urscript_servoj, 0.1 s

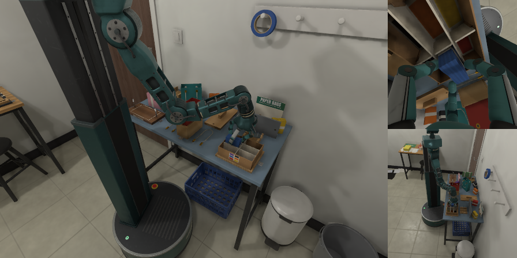R joints -19 19 92 2 -87 -168, 459 157 86, -29 6 -95, -94 -18 28, 53, tips 0 -35 153, 30 17 152, -30 17 153. Torso joints 740. Base. Camera 474 -566 680, -23 76 -61, 96 28 -2
servoj([-0.3291, 0.3353, 1.6034, 0.0291, -1.5122, -2.9378])
rq_move(163)
set_thumb([0.000, -0.035, 0.153])
set_index([0.030, 0.017, 0.152])
set_middle([-0.030, 0.017, 0.153])
set_torso([0.740])
set_base([0.000, 0.000, 0.0000])

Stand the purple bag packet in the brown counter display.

servoj([-0.3403, 0.3220, 1.7101, 0.0226, -1.5604, -2.9415])
rq_move(158)
set_thumb([0.000, -0.040, 0.154])
set_index([0.031, 0.017, 0.152])
set_middle([-0.030, 0.018, 0.153])
set_base([0.000, 0.000, 0.0001])
